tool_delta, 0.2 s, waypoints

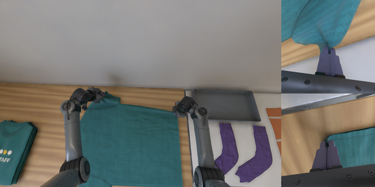R 242 862 193, 0 100 0, -4 0 -100, 6. L -256 813 308, 25 89 38, -73 -9 68, 3. Base. Head 2 69. Camera 899, 0 93 36, 100 0 0

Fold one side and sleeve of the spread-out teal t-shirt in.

R500505494503501500501 L503490478499498509497 B500500500
